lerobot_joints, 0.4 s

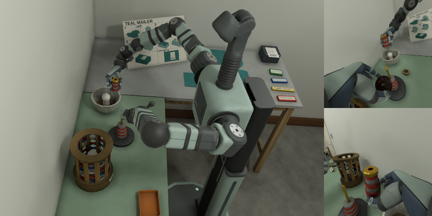R joints 118 76 30 89 4 -44 -50, 466 -333 232, -19 74 -64, 97 26 1, 20, tips 12 17 104, 12 62 105, 5 37 53, -8 36 47. L joints 111 13 58 114 19 13 -24, 396 -114 245, -28 -35 -89, -79 62 0, 25, tips 13 -12 104, 13 -63 105, 5 -38 53, -8 -36 47. Torso joints 827. Base. Camera 496 928 1368, -16 -69 -70, -99 11 11
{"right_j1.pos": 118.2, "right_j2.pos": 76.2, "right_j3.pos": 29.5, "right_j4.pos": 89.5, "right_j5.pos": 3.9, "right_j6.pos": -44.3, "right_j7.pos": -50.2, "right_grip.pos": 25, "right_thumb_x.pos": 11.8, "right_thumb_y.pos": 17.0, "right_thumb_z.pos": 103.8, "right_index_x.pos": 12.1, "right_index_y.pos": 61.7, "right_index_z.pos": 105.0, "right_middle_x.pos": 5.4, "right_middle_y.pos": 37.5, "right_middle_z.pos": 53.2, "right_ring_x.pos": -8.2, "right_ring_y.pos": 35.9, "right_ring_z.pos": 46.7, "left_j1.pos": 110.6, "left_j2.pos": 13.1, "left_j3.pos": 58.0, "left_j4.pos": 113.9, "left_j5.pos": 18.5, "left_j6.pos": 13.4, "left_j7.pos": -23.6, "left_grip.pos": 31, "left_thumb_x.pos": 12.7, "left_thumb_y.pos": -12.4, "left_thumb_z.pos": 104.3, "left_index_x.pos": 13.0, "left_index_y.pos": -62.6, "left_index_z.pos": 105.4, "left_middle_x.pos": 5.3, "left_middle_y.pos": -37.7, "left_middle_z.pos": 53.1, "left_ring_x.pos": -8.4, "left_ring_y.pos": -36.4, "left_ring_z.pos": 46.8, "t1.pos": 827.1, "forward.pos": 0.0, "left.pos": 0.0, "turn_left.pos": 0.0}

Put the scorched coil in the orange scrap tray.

{"right_j1.pos": 118.4, "right_j2.pos": 76.3, "right_j3.pos": 29.5, "right_j4.pos": 89.4, "right_j5.pos": 4.1, "right_j6.pos": -44.4, "right_j7.pos": -50.2, "right_grip.pos": 6, "right_thumb_x.pos": 13.7, "right_thumb_y.pos": 30.4, "right_thumb_z.pos": 101.0, "right_index_x.pos": 13.8, "right_index_y.pos": 47.7, "right_index_z.pos": 101.9, "right_middle_x.pos": 5.4, "right_middle_y.pos": 37.6, "right_middle_z.pos": 53.2, "right_ring_x.pos": -8.2, "right_ring_y.pos": 35.9, "right_ring_z.pos": 46.6, "left_j1.pos": 108.5, "left_j2.pos": 30.8, "left_j3.pos": 48.5, "left_j4.pos": 123.3, "left_j5.pos": 10.9, "left_j6.pos": 8.2, "left_j7.pos": -44.8, "left_grip.pos": 12, "left_thumb_x.pos": 12.9, "left_thumb_y.pos": -23.1, "left_thumb_z.pos": 103.2, "left_index_x.pos": 13.8, "left_index_y.pos": -50.3, "left_index_z.pos": 103.0, "left_middle_x.pos": 5.3, "left_middle_y.pos": -37.7, "left_middle_z.pos": 53.0, "left_ring_x.pos": -8.3, "left_ring_y.pos": -36.0, "left_ring_z.pos": 47.1, "t1.pos": 826.5, "forward.pos": -0.1, "left.pos": -0.1, "turn_left.pos": 0.0}
